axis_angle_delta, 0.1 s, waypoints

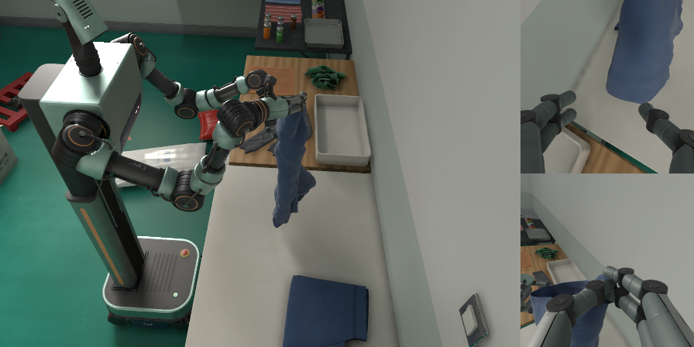R 659 -74 670, 67 70 -25, 74 -59 32, 0, tips 0 1 143, 12 3 147, -12 -3 144. L 646 190 306, 55 -50 -67, -83 -36 -42, 74, tips 0 46 146, 12 -45 147, -12 -45 147. Base. Camera 602 -953 1336, -4 67 -74, 100 7 1

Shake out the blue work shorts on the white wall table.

right position: -0.1 0.0 0.0; rotation: 0.72 -0.45 -0.52 0.1; thumb: 0.0 2.5 -1.8; index: 0.0 -2.5 -1.5; middle: 0.0 -1.8 -1.2
left position: -2.9 3.0 2.4; rotation: -0.76 0.19 -0.62 0.1; gripper: 8.9; thumb: 0.0 0.7 0.0; index: 0.0 -0.8 0.0; middle: 0.0 -0.8 0.0
base: 0.0 0.0 -0.1
